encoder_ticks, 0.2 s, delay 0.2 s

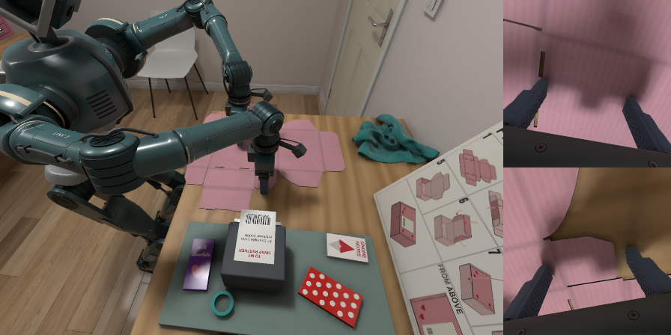R joints 99 23 -106 67 -76 80 -138, 575 -136 17, 1 5 -100, 1 -100 -5, 89. L joints 110 16 -116 86 -68 72 -116, 485 48 20, 0 0 -100, 1 -100 0, 91. Torso joints 306. Base. Camera 589 -575 539, -8 67 -74, 100 10 -2
3176,2309,842,2815,1189,2957,475,89,3297,2224,725,3030,1269,2868,725,91,306,0,0,2048

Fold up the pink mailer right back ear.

3167,2306,841,2807,1186,2951,470,89,3273,2219,717,3018,1254,2851,724,91,306,0,0,2048
